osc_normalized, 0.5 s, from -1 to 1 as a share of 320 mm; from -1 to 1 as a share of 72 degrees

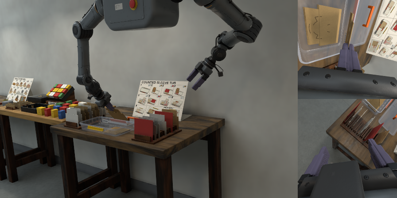R 389 71 1141, -39 56 -74, 53 79 32, 94. L 231 618 963, 65 9 -76, 75 10 66, 0. Base. Camera -917 -1040 1398, 65 73 -19, 74 -67 -6

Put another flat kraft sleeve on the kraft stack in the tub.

[0.000, 0.000, 0.000, 0.000, 0.000, 0.000, -1.00, -0.007, 0.000, -0.027, -0.001, -0.012, -0.002, 0.99, 0.000, 0.000, 0.000]
